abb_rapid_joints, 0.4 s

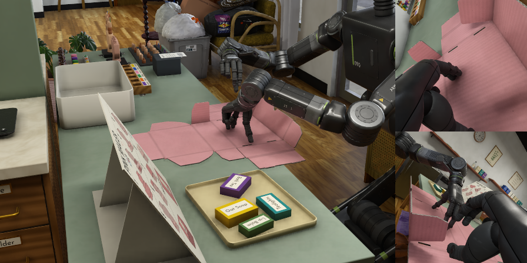R joints 40 47 -18 101 116 -62 -55, 498 -165 97, 18 63 -76, 20 73 65, 38, tips 15 20 124, 24 73 125, 6 73 125, -10 40 67, -21 39 59. L joints 72 26 -55 81 84 -74 -36, 563 47 14, 2 -4 -100, -18 98 -4, 96, tips 16 16 120, 24 -105 124, 6 -107 125, -10 -40 66, -22 -39 60. Torso joints 184. Base. Camera 1069 1411 636, -24 -89 -39, -96 27 -3
T_ROB_R: MoveAbsJ [39.9,47.3,-18.3,101.2,116.4,-61.7,-55.3], vmax, fine, tool0;
T_ROB_R: g_MoveTo 37.7;
T_ROB_R: Set_thumb [15.4,20.4,124.5];
T_ROB_R: Set_index [23.6,72.8,125.2];
T_ROB_R: Set_middle [6.0,73.4,124.8];
T_ROB_R: Set_ring [-9.8,40.1,66.5];
T_ROB_R: Set_little [-20.9,38.8,59.2];
T_ROB_L: MoveAbsJ [72.2,25.6,-54.7,81.0,83.8,-74.0,-36.1], vmax, fine, tool0;
T_ROB_L: g_MoveTo 96.0;
T_ROB_L: Set_thumb [16.5,16.0,120.0];
T_ROB_L: Set_index [23.8,-105.4,124.0];
T_ROB_L: Set_middle [6.2,-106.5,125.1];
T_ROB_L: Set_ring [-9.7,-39.9,65.8];
T_ROB_L: Set_little [-21.5,-38.7,60.0];
Set_torso [183.6];
Set_base [0.0,0.0,0.0];

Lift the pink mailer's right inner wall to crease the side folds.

T_ROB_R: MoveAbsJ [22.6,51.5,-5.7,98.8,121.1,-59.1,-65.9], vmax, fine, tool0;
T_ROB_R: g_MoveTo 37.8;
T_ROB_R: Set_thumb [15.6,20.4,124.5];
T_ROB_R: Set_index [23.6,72.8,125.1];
T_ROB_R: Set_middle [6.0,73.5,124.8];
T_ROB_R: Set_ring [-9.8,40.2,66.7];
T_ROB_R: Set_little [-20.6,38.8,59.0];
T_ROB_L: MoveAbsJ [72.4,25.1,-56.0,80.2,83.0,-75.1,-35.8], vmax, fine, tool0;
T_ROB_L: g_MoveTo 92.0;
T_ROB_L: Set_thumb [15.2,14.8,119.9];
T_ROB_L: Set_index [23.8,-105.3,124.0];
T_ROB_L: Set_middle [7.3,-98.7,127.2];
T_ROB_L: Set_ring [-9.7,-39.9,65.7];
T_ROB_L: Set_little [-21.0,-38.7,60.2];
Set_base [0.2,-0.2,0.0];
